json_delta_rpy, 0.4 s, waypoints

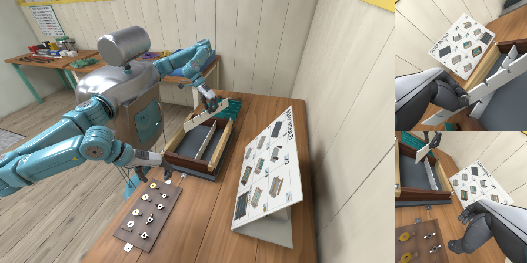R 424 -345 172, 0 0 -100, 82 57 0, 52, tips 15 13 124, 21 80 125, 4 80 125. L 457 114 155, 8 -2 -100, -95 31 -8, 0, tips 14 -37 125, 21 -50 125, 4 -53 124. Base. Camera 726 -630 660, -33 71 -63, 93 37 -7

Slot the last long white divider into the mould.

{"right": {"position": {"x": 0.5, "y": -0.1, "z": -0.3}, "rotation": {"roll": -0.1, "pitch": -0.1, "yaw": 0.0}, "grip": 0.55, "thumb": {"thumb_x": 0.1, "thumb_y": 0.0, "thumb_z": 0.0}, "index": {"index_x": 0.0, "index_y": -0.2, "index_z": -0.1}, "middle": {"middle_x": 0.0, "middle_y": -0.1, "middle_z": 0.0}}, "left": {"position": {"x": -47.7, "y": -86.5, "z": -8.4}, "rotation": {"roll": -0.3, "pitch": 0.1, "yaw": 15.9}, "thumb": {"thumb_x": 2.7, "thumb_y": -16.9, "thumb_z": -6.1}, "index": {"index_x": -0.5, "index_y": 6.0, "index_z": -3.0}, "middle": {"middle_x": 0.5, "middle_y": 2.5, "middle_z": -1.1}}, "base": {"forward": 0.1, "left": -0.5, "turn_left": 0.0}}
